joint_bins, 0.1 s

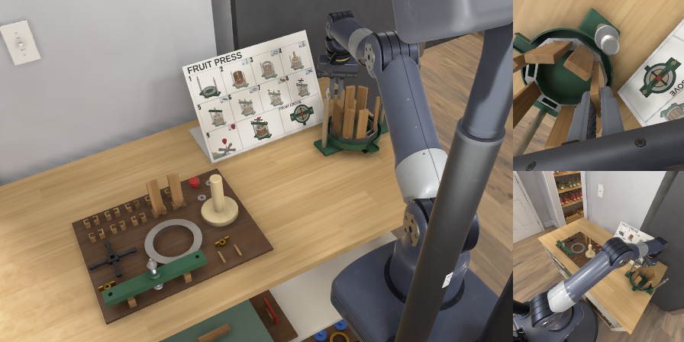R joints 18 65 37 0 78 19, 671 -198 166, 1 -1 -100, 60 80 0, 9. Torso joints 547. Base. Camera -342 578 1041, 66 -32 -68, -48 -88 -4

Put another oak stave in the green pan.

128 129 129 128 126 128 0 128 128 128 128
